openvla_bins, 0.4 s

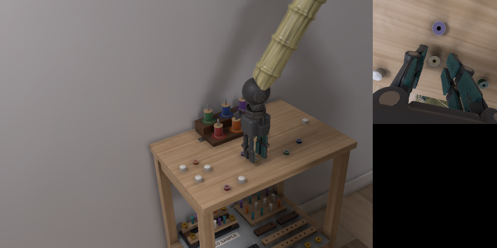R 233 98 1267, 8 86 50, 88 -30 37, 36. Base. Camera 776, -8 -86 -50

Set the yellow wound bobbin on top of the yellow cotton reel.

129 134 132 128 128 128 82 128 128 128
